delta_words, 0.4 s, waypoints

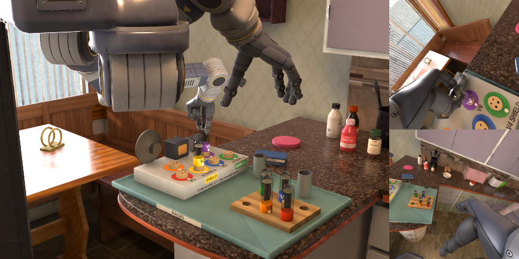R 108 191 807, -10 96 25, 91 -2 42, 96, tips 15 -12 123, 21 106 124, 4 106 125, -13 107 122, -28 104 102. L 31 455 1473, -1 100 1, 35 1 -94, 22, tips 16 -27 124, 24 -64 126, 7 -63 125, -10 -43 56, -22 -41 51. Base. Camera 603, 0 30 95, 100 0 0

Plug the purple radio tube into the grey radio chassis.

R right 0t500500500 L right 1 up 3 tipaway 0 close 15t504461482i497520493m498519491r500500500l501500501 B500500500
